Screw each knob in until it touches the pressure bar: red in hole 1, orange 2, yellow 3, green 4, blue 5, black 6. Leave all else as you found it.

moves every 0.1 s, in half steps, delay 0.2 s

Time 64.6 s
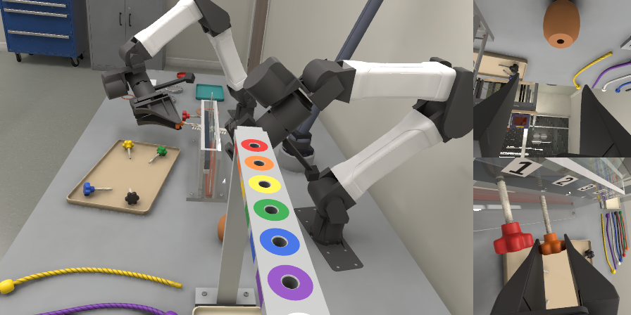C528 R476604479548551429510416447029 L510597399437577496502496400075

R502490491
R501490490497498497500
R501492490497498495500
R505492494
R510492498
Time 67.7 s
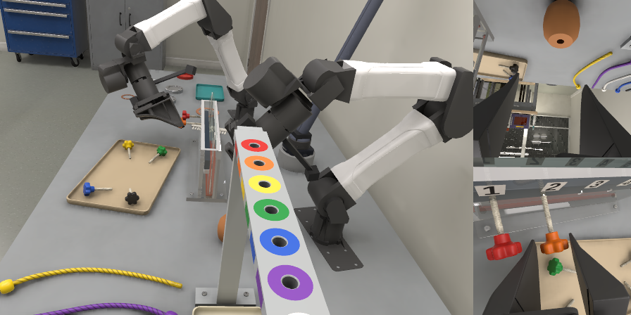C528 R477606479545579458507450414040 L510597399437577496502496400075

R500500494534508516500
R497502497534510516500
R497502497534512516500
R494498498531512519500
R494498498530512520500
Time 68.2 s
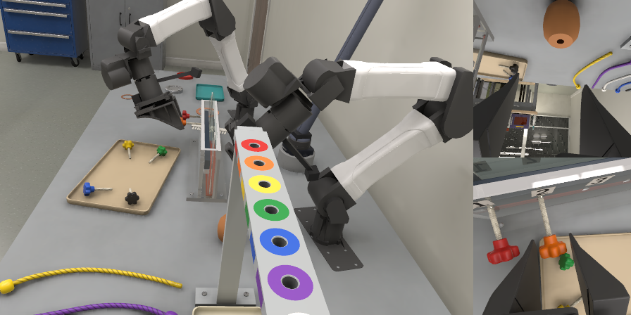C528 R477606479536590476506472404040 L510597399437577496502496400075

R494498498527510518500
R495498496520508514500
hold
R498502499
hold
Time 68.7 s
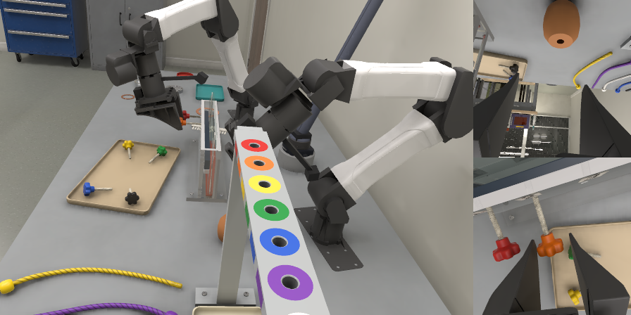C528 R476605478521598494499494400040 L510597399437577496502496400075

hold
R507502516508500499492
R512508532515498497500
R517534538518496497500
R517554541520496496500
R513554534514498496500
R510536519508498497500
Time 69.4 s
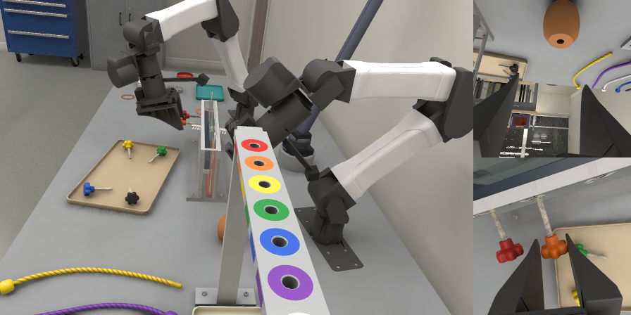C528 R477607479521598497500497400032 L510597399437577496502496400075

R501508490496500502500
R491480464483502504500
R489450454478502505500
R489428457478502505500
R490426465482502503500
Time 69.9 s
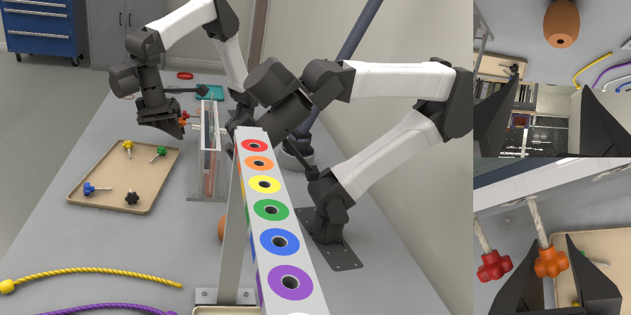C528 R477612478520598493499494400032 L510597399437577496502496400075

R494444482487500502500
R503474505500500500500
R512506529513498498500
R513534540518498497500
R516556546521496497500
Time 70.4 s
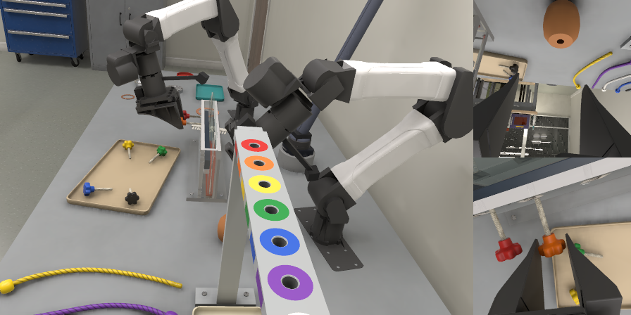C528 R477604479521598495499495400032 L510597399437577496502496400075

R516554534515498497500
R510536522510500498500
R501506493496500502500
R492478467485502505500
R489450457479502506500
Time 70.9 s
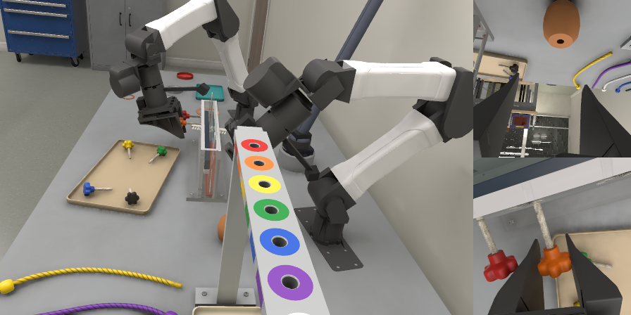C528 R477612480521598497500497400032 L510597399437577496502496400075

R489428457478502505500
R492428467480502504500
R496442480487500502500
R503474505500498500500
R509502529513498498500
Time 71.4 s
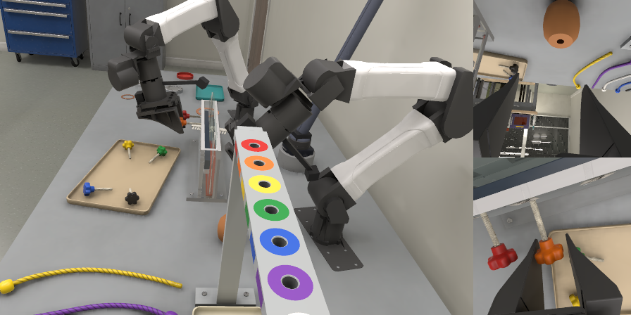C528 R477606478521598494499494400032 L510597399437577496502496400075

R512532539517496499500
R515556544520496498500
R513556537517498499500
R507536519508498499500
R498506496496500502500
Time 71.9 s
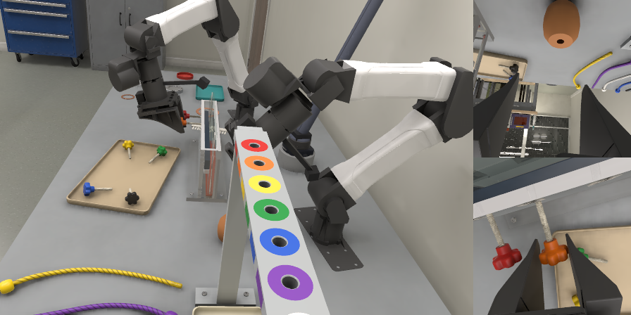C528 R477609480522598497500497400032 L510597399437577496502496400075

R491478471485502505500
R489450457478502505500
R488426456478502505500
R492426467483500504500
R494440479487500502500
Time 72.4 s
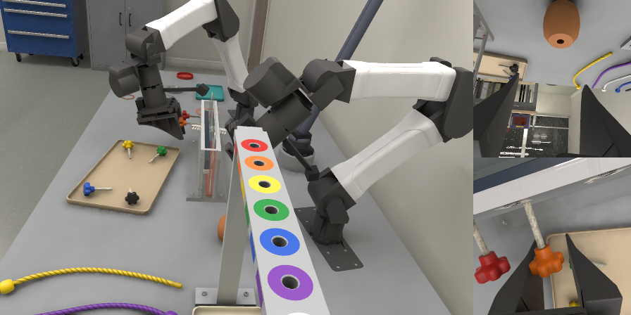C528 R477611477521598493499493400032 L510597399437577496502496400075

R502474504499500502500
R511510530513498498500
R513540543518498497500
R514558546518496497500
R513556537515498497500
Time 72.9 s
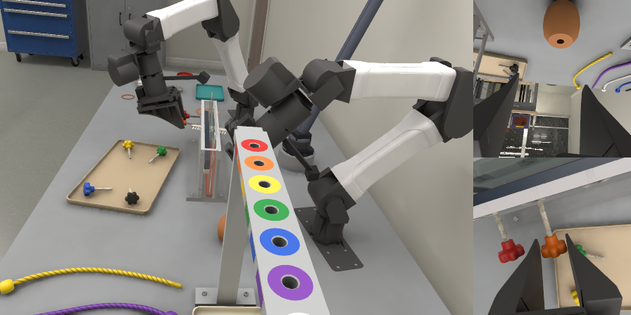C528 R477605479522598496499496400032 L510597399437577496502496400075

R509536521508498499500
R501504493497500503500
R492476467486502504500
R488448456479502506500
R488426456478502505500
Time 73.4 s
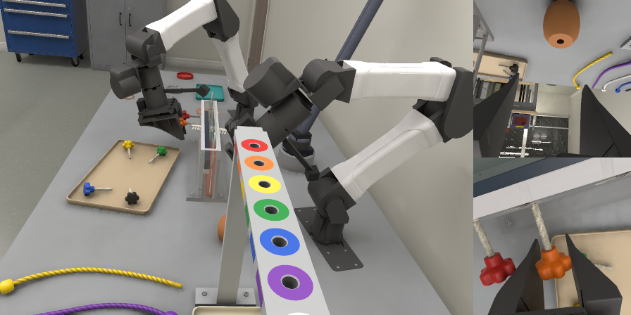C528 R478613479521598496499496400032 L510597399437577496502496400075

R490428465482500503500
R494444479487500502500
R502476504500500500500
R508510531514498499500
R512538542520496498500
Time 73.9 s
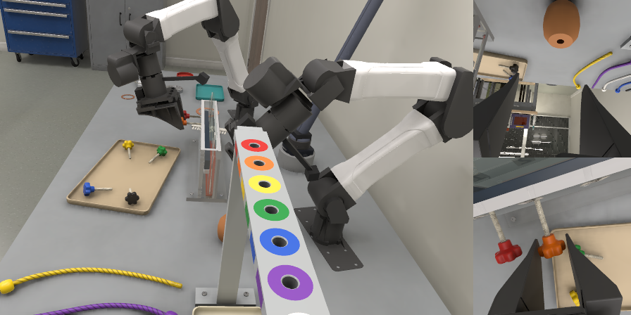C528 R477604478521598494499494400032 L510597399437577496502496400075

R515560544521496497500
R516558534515498497500
R509542521510498498500
R500510494499500502500
R490482465485502505500
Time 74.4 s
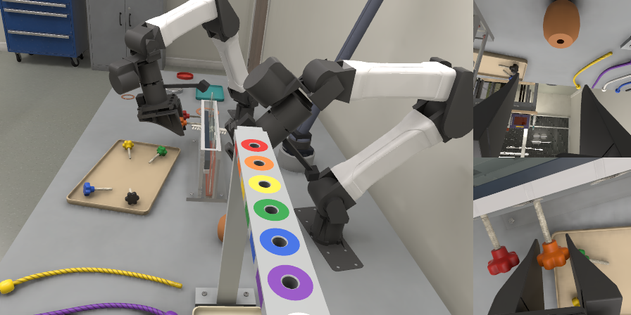C528 R477611480521598496500496400032 L510597399437577496502496400075

R489454454478502505500
R492434457478502505500
R494430466482502503500
R498438475485502503500
R498454477
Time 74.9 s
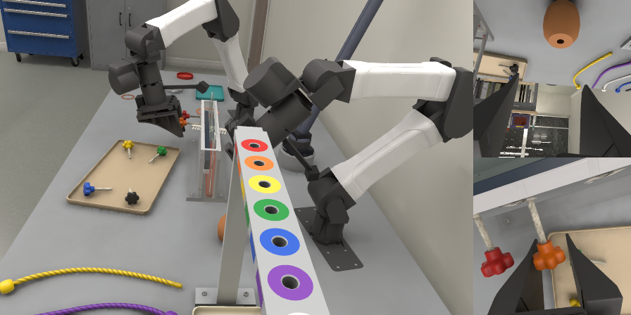C528 R477609478521598493499493400032 L510597399437577496502496400075

R498466475485502503500
hold
hold
R506492502500500500500
R514512530513498498500
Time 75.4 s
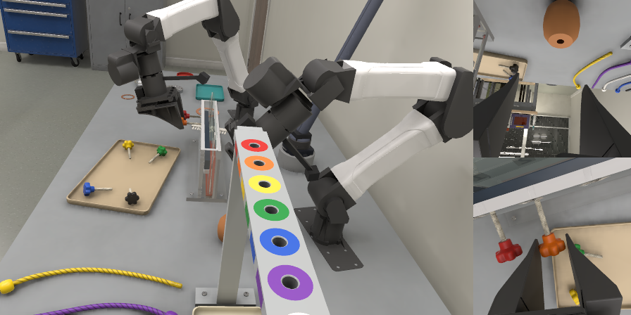C528 R477604478521598494499494400032 L510597399437577496502496400075

R513538543520498496500
R518558547521496497500
R516554537517496496500
R510538522510500498500
R502508494497500500500
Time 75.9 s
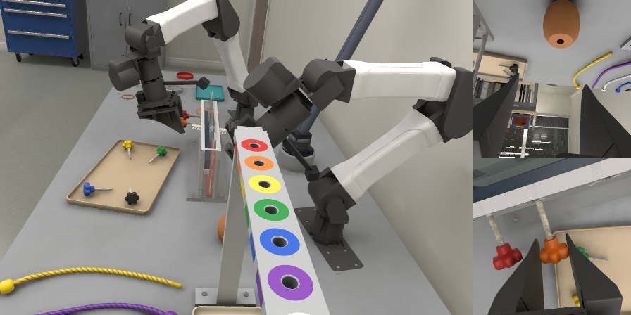C528 R477609480521598496500496400032 L510597399437577496502496400075

R492482469486502504500
R489452457479502503500
R488430458479502503500
R493430468482502503500
R497444479489500504500
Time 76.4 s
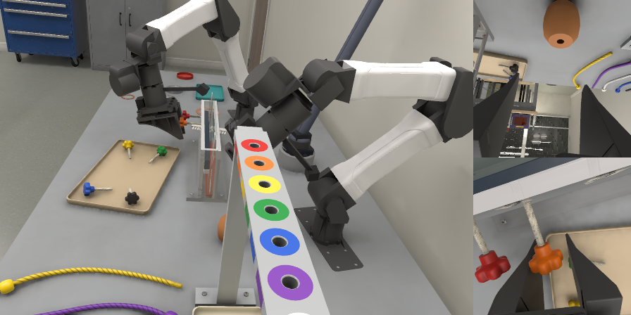C528 R477611477520598492499492400032 L510597399437577496502496400075

R505478510503498500500
R510506532515498497500
R512534542518496497500
R515558547521496497500
R514560539518496497500
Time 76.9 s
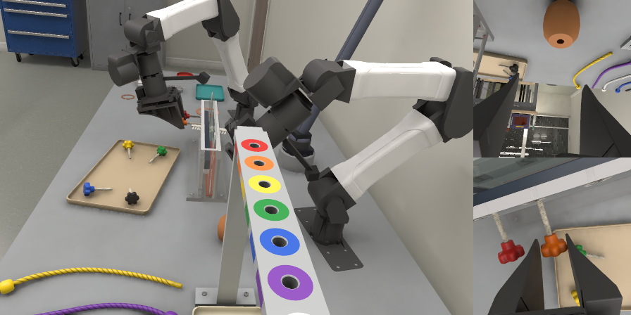C528 R477605479521598495499496400032 L510597399437577496502496400075

R510542522511498499500
R500510494499500502500
R492484469486500504500
R489456457480502504500
R491434455480502504500
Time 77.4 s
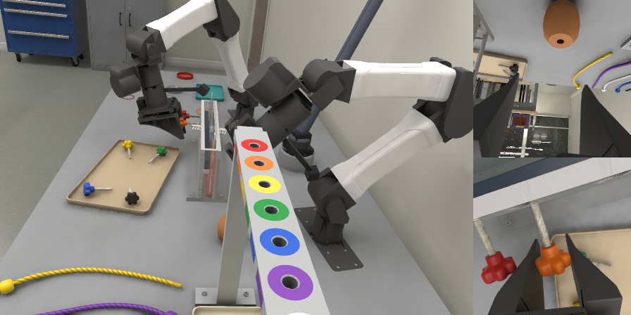C528 R477612479520598495499495400032 L510597399437577496502496400075

R493432465483500504500
R498446480489500501500
R505478504501500498500
R509508529514498496500
R513538540518498497500
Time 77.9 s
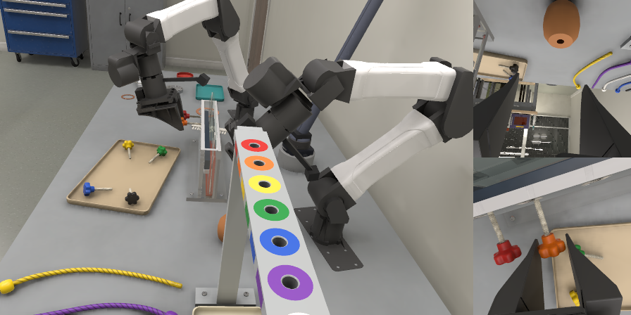C528 R477605478520598494499494400032 L510597399437577496502496400075

R518560547521496497500
R517562538518496497500
R510540522510498498500
R501508496499500502500
R492482469486502504500
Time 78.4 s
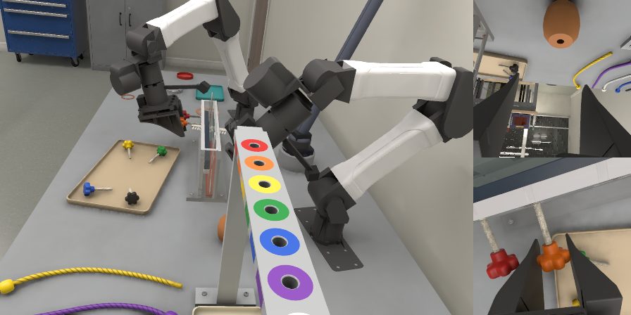C528 R478612480521598496500496400032 L510597399437577496502496400075

R490452460480502504500
R491428458479502503500
R495428469482502503500
R497442482487500502500
R505474510503500500500
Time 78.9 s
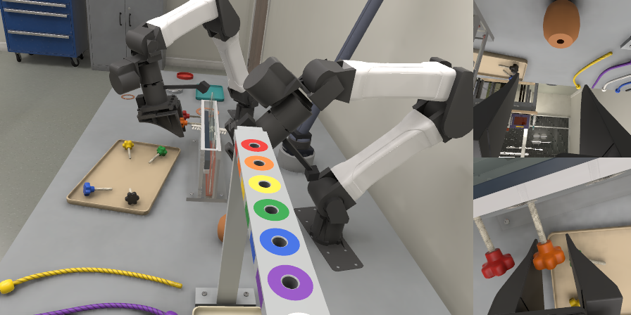C528 R477609478520598493499493400032 L510597399437577496502496400075

R511502533515498497500
R512532542518496497500
R515554547521496497500
R514558539518496497500
R509540523511498499500
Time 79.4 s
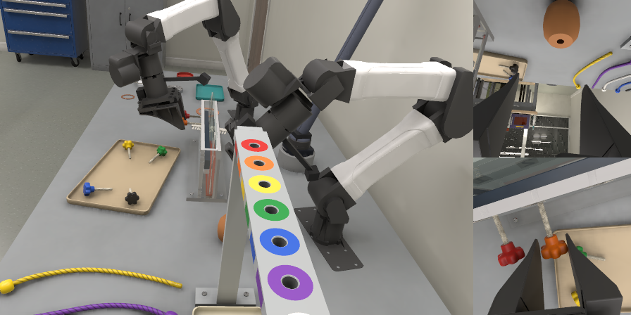C528 R477606480521598496499496400032 L510597399437577496502496400075

R498510496499500502500
R491484471486502504500
R489456457480502504500
R491432455478502505500
R493432465483500504500
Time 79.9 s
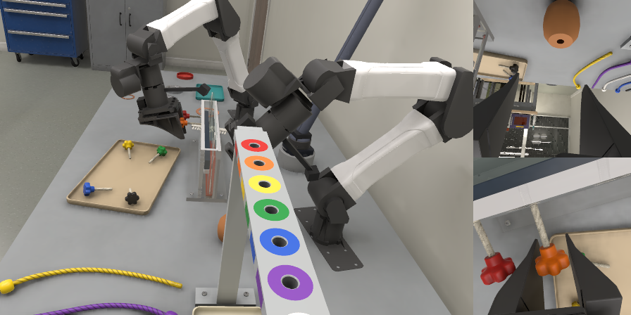C528 R478612478520598493499493400032 L510597399437577496502496400075

R496446480490500502500
R502472504501500498500
R508506531513498498500
R512538542518496497500
R515562547521496497500
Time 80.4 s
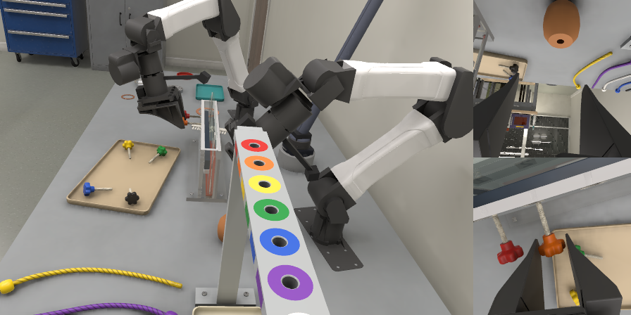C528 R478604479522597495499495400032 L510597399437577496502496400075

R513558537517498499500
R509542523511498499500
R498508496499500502500
R491482471486502504500
R488454458480502504500
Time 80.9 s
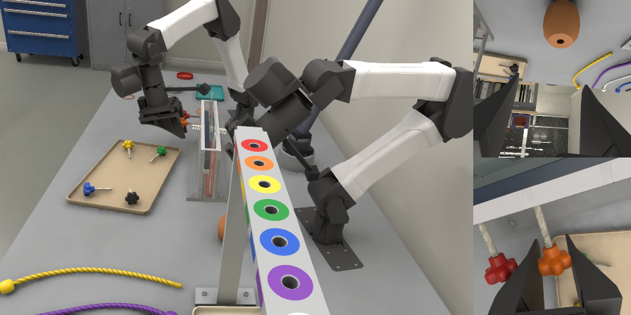C528 R478612480521598496499496400032 L510597399437577496502496400075

R491432455478502505500
R493430465483500504500
R497442476486500504500
R496454473485502503500
R496470473485502503500
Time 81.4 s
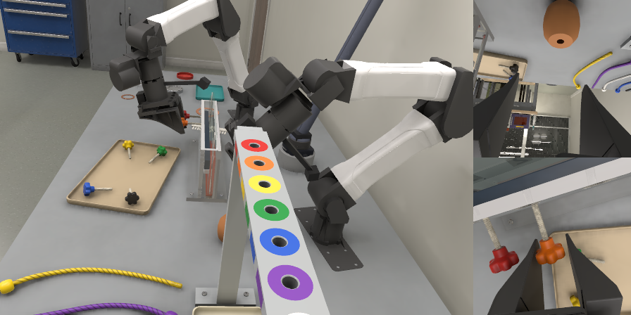C528 R478607478521598494499494400032 L510597399437577496502496400075

hold
hold
R503498503500500500500
R511518530514498496500
R515542544521496497500
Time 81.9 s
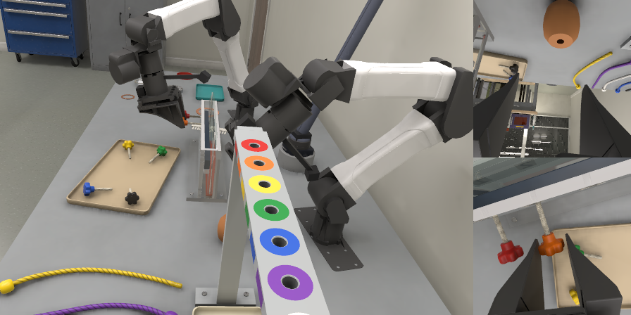C528 R478604478521598494499494400032 L510597399437577496502496400075

R516560546521496497500
R513558537517498496500
R510540522510498498500
R502508491497500500500
R492482467486502504500
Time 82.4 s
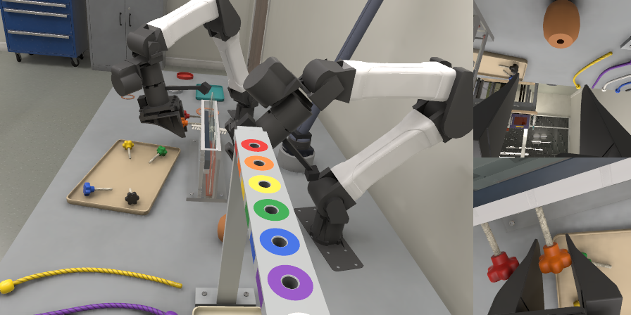C528 R478611480521598496499496400032 L510597399437577496502496400075

R488454456479502503500
R489434454479502503500
R493434462482502503500
R498450477489500501500
R506478502500498500500
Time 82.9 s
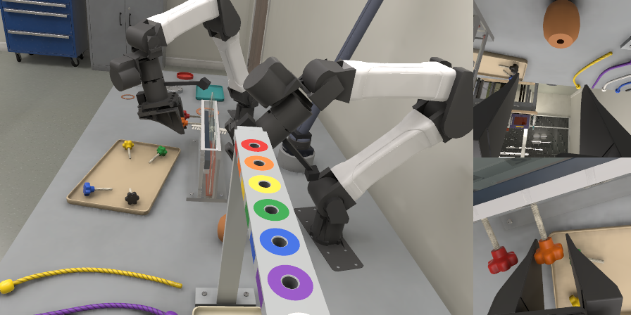C528 R478607478520598493499493400032 L510597399437577496502496400075

R511508528513498498500
R512538539518496497500
R515560544521496497500
R513558534515496497500
R510544522510498498500
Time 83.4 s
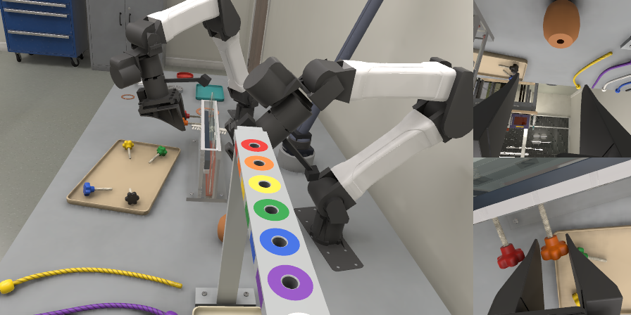C528 R478607480521598496499496400032 L510597399437577496502496400075

R500512494499500502500
R488484468486502504500
R487454460480502504500
R488434458479502503500
R492434469482502503500
